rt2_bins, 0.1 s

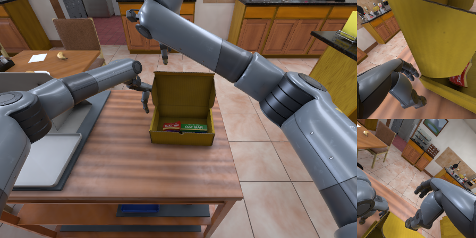R 709 45 1155, 10 0 -100, 100 0 10, 70, tips 16 3 123, 27 90 124, 6 90 125, -16 90 121. L 703 117 906, -28 -11 -95, -74 66 14, 55, tips 16 -11 124, 27 -82 125, 6 -82 125, -16 -83 121. Base. Head 0 45. Camera 132 0 1399, 71 0 -71, 0 -100 0

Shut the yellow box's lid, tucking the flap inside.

0 124 128 124 128 128 128 68 128 128 128 128 128 128 128 128 128 128 128 128 128 128 128 128 128 128 109 128 128 128 128 128 128 128 128 128 128 128 128 128 128 128 128 128
